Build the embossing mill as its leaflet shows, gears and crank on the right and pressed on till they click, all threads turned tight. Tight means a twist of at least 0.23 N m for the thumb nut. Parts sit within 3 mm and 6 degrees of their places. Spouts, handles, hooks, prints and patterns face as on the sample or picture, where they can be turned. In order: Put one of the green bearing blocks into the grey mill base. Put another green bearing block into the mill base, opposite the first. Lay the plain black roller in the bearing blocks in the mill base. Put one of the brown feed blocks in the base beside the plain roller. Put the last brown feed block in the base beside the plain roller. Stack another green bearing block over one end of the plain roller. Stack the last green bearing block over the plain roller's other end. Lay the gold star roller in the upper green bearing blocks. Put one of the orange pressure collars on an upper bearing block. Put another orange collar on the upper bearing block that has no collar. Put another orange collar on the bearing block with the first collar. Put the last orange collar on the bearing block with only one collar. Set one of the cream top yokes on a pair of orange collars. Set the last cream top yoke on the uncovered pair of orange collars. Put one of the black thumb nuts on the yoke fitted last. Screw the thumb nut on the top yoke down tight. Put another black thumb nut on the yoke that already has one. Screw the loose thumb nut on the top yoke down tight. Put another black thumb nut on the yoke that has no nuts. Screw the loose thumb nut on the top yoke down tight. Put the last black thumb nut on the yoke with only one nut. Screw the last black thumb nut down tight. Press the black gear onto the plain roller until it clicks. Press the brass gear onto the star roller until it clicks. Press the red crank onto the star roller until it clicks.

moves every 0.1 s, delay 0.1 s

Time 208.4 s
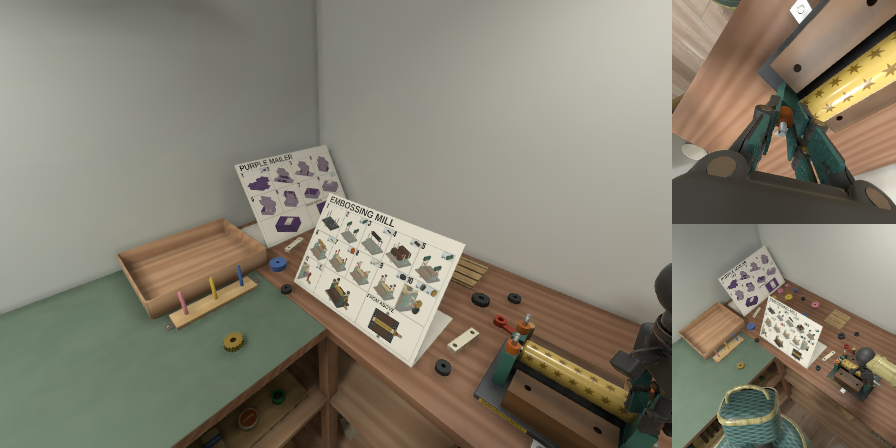C528 R621615312519598495524500597019e671535214

R500503500
hold
hold
R499501500500500500516
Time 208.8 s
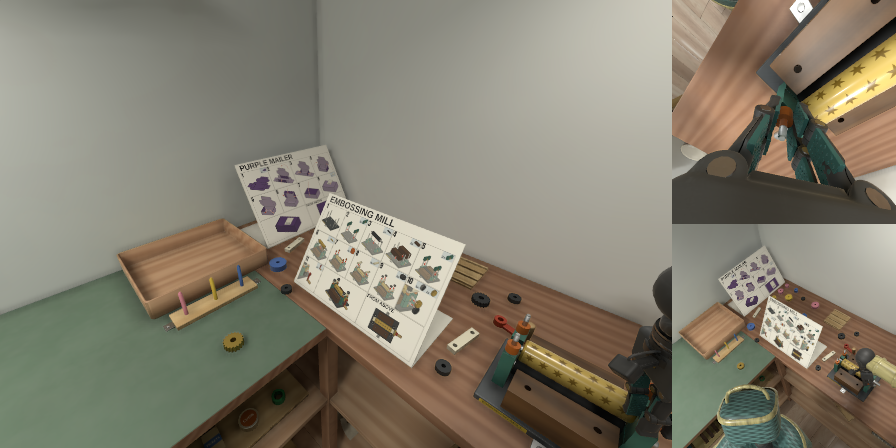C528 R621616312519598495524500597019e671535214

hold
hold
hold
R500497500
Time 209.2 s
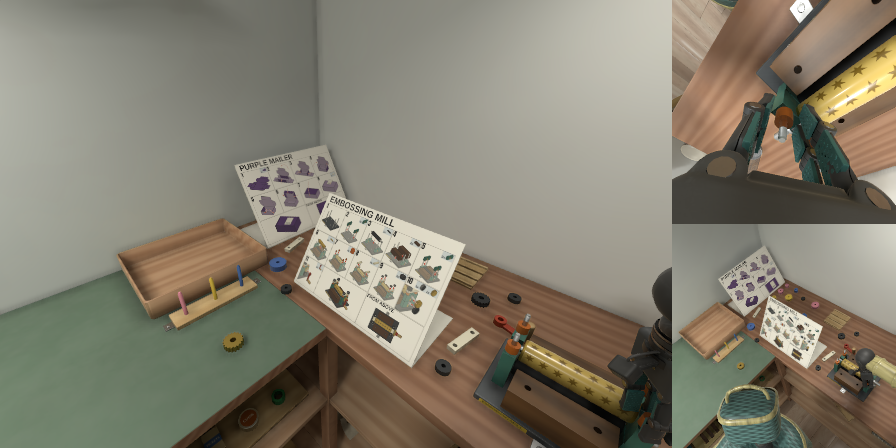C528 R621616312519598495524500597035e671535214

R500494500
R499488500
R499481500
R499476502
